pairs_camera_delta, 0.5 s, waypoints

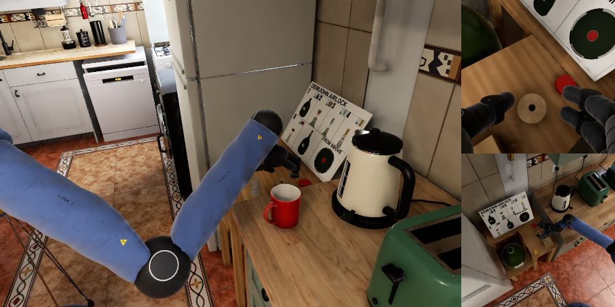R 185 59 1132, 40 45 80, 88 5 -47, 61, tips 0 -43 177, 15 41 178, -15 41 178. Base. Camera 716, -6 -86 -50

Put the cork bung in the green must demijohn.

position x=+3 y=+37 z=+25 rotation rx=+0.3 ry=-0.1 rz=+0.1 grip=-14 thumb thumb_x=+0 thumb_y=+4 thumb_z=+0 index index_x=+0 index_y=-7 index_z=+0 middle middle_x=+0 middle_y=-7 middle_z=+0 | base forward=+0 left=+1 turn_left=+0.0
